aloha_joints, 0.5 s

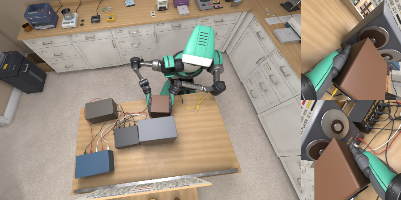R joints 124 118 -84 134 102 -53 102, 473 -335 127, 51 81 -30, 63 -59 -51, 30, tips 61 102 74, 27 142 99, 4 152 104, -15 141 101, -40 120 89. L joints 111 -10 -76 93 44 -77 170, 473 -318 130, 21 -93 -31, -76 -35 55, 29, tips 57 -103 74, 27 -142 98, 7 -151 104, -18 -143 99, -39 -120 89. Torso joints 105. Base. Camera 869 -391 1110, -43 0 -90, 10 99 -5
[1.932, -0.169, -1.322, 1.616, 0.775, -1.343, 2.971, 0.30, 0.057, -0.103, 0.074, 0.027, -0.142, 0.098, 0.007, -0.151, 0.104, -0.018, -0.143, 0.099, -0.039, -0.120, 0.089, 2.170, 2.052, -1.462, 2.331, 1.787, -0.919, 1.775, 0.32, 0.061, 0.102, 0.074, 0.027, 0.142, 0.099, 0.004, 0.152, 0.104, -0.015, 0.141, 0.101, -0.040, 0.120, 0.089, 0.105, 0.000, 0.000, 0.000]

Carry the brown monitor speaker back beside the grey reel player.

[1.928, -0.180, -1.324, 1.612, 0.752, -1.339, 2.990, 0.24, 0.051, -0.105, 0.075, 0.026, -0.140, 0.099, 0.004, -0.147, 0.109, -0.018, -0.145, 0.098, -0.040, -0.122, 0.086, 2.166, 2.054, -1.455, 2.339, 1.784, -0.907, 1.796, 0.30, 0.056, 0.104, 0.074, 0.027, 0.144, 0.096, 0.004, 0.152, 0.103, -0.019, 0.137, 0.105, -0.040, 0.122, 0.086, 0.105, 0.000, 0.000, -0.001]
